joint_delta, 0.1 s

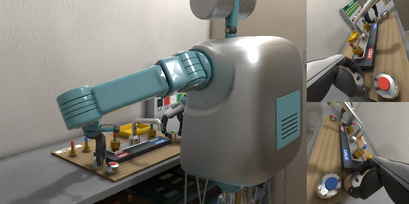R joints 19 39 -28 123 45 -73 -2, 406 -163 42, 0 0 -100, 70 71 0, 41, tips 15 18 124, 24 75 126, 7 75 125. L joints 62 70 -83 117 65 -37 5, 416 244 42, 0 0 -100, -69 72 0, 41, tips 15 -19 124, 24 -74 125, 7 -75 125. Torso joints 353. Base. Camera -545 1053 546, 64 -73 -23, -75 -66 0

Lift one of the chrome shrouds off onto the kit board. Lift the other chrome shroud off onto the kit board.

R500500499499500500500485t500511498i499494499m500495499 L500499500499500499500485t502489499i499505499m500505498 B500500500
